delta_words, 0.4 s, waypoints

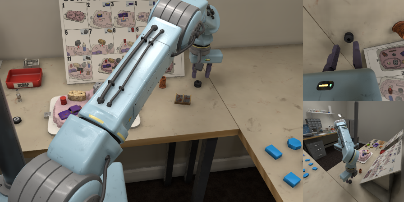R 177 582 910, 0 100 0, -100 0 -9, 35. Camera 631, 3 61 79, 100 -4 0

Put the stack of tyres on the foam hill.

R left 2 down 34 near 1 tipaway 0
